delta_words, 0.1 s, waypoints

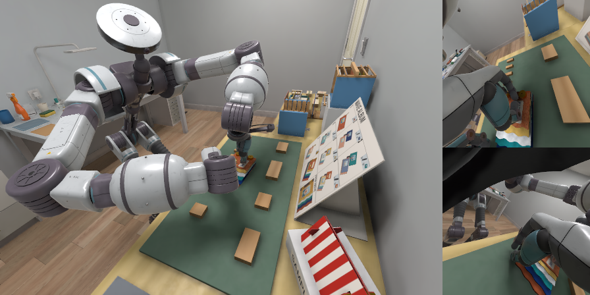R -71 469 576, -6 91 42, -11 -42 90, 5, tips 21 45 154, 29 71 155, 6 71 154. L 55 464 639, -1 100 -5, -5 -5 -100, 0, tips 23 -45 132, 29 -68 135, 9 -57 75. Camera 506, -4 53 85, 100 7 0

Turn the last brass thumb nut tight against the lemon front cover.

R right 1 cw 1 open 1t500500500i500499500m500500500 L up 5 ccw 4 open 24t500518503i496478501m500501513
